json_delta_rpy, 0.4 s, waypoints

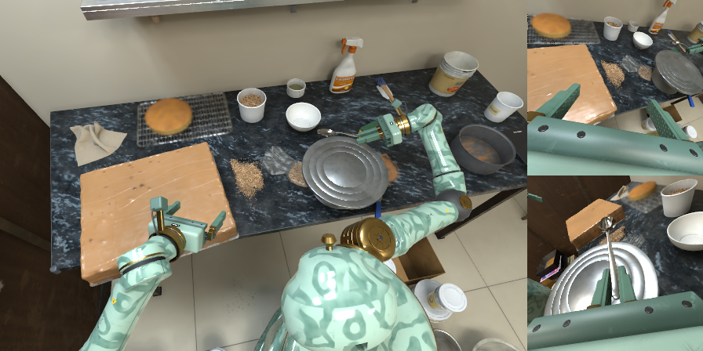R 241 -611 1066, 72 56 -42, 53 -83 -20, 12. L 465 -61 1175, 24 -78 -58, -94 -34 7, 110. Camera 189 89 1779, 29 -46 -84, -83 -56 2

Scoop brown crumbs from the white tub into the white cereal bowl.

{"right": {"position": {"x": 98.5, "y": 9.4, "z": 18.9}, "rotation": {"roll": -2.6, "pitch": -1.4, "yaw": -4.9}, "grip": 0.00}, "left": {"position": {"x": 0.1, "y": 0.2, "z": 0.1}, "rotation": {"roll": 0.0, "pitch": -0.1, "yaw": 0.0}}}
